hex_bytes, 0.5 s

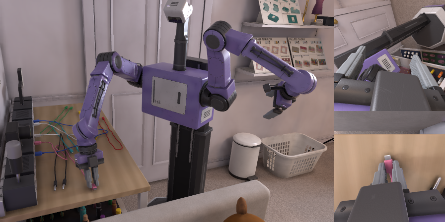R -247 656 905, 14 97 -21, -82 0 -57, 16. L 439 371 1092, -18 67 72, -21 69 -70, 94. Base. Camera 675, 2 36 93, 100 -5 0

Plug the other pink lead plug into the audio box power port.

83B84F5967D67F28FEFFF800800800800800800000800800800
